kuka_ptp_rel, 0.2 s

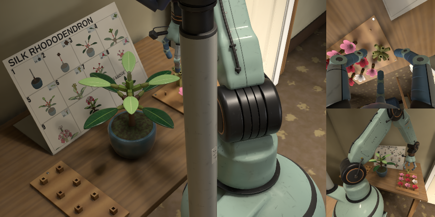R joints 36 38 99 5 39 20, 413 -312 112, 0 0 -100, 50 -87 0, 70, tips 0 -43 146, 37 22 146, -37 21 146. Torso joints 309. Base. Camera -371 667 1016, 49 -56 -66, -75 -66 0

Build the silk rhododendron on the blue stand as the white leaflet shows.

PTP_REL {A1 -0.13, A2 2.59, A3 -0.20, A4 0.26, A5 -2.37, A6 -0.20}
GRIP(70.5)
